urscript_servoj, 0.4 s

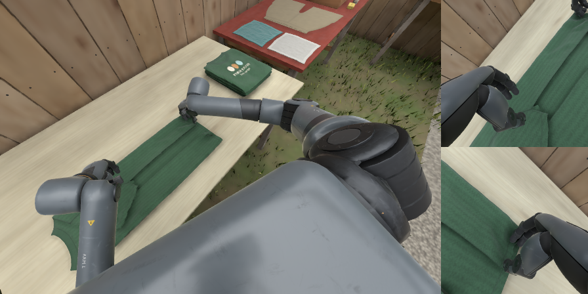R joints 37 42 -53 90 41 -58 30, 615 -154 835, -15 -6 -99, 92 36 -16, 37, tips 18 23 123, 26 75 125, 6 77 124, -15 75 121. L joints -14 20 -22 134 -3 -80 26, 438 199 914, 0 1 -100, -100 1 0, 38, tips 17 -22 123, 26 -76 124, 6 -77 124, -15 -77 121. Torso joints 714. Base. Camera 107 -33 1450, 42 -24 -87, -50 -87 0
servoj([0.6408, 0.7374, -0.9279, 1.5639, 0.7232, -1.0036, 0.5172]) # right
rq_move(158) # right
set_thumb([0.018, 0.023, 0.123]) # right
set_index([0.026, 0.075, 0.125]) # right
set_middle([0.006, 0.077, 0.124]) # right
set_ring([-0.015, 0.075, 0.121]) # right
servoj([-0.2374, 0.3484, -0.3915, 2.3438, -0.0458, -1.4024, 0.4520]) # left
rq_move(155) # left
set_thumb([0.017, -0.022, 0.123]) # left
set_index([0.026, -0.076, 0.124]) # left
set_middle([0.006, -0.077, 0.124]) # left
set_ring([-0.015, -0.077, 0.121]) # left
set_torso([0.714])
set_base([0.000, 0.000, 0.0000])

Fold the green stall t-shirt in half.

servoj([0.6368, 0.7593, -0.9134, 1.6001, 0.7350, -1.0049, 0.5068]) # right
rq_move(140) # right
set_thumb([0.017, 0.017, 0.124]) # right
set_index([0.026, 0.077, 0.125]) # right
set_middle([0.006, 0.077, 0.125]) # right
set_ring([-0.015, 0.077, 0.121]) # right
servoj([-0.1890, 0.3444, -0.4046, 2.3185, -0.0319, -1.4160, 0.4391]) # left
rq_move(141) # left
set_thumb([0.016, -0.017, 0.124]) # left
set_index([0.026, -0.077, 0.125]) # left
set_middle([0.006, -0.077, 0.125]) # left
set_ring([-0.016, -0.077, 0.121]) # left
set_base([0.000, 0.000, -0.0001])
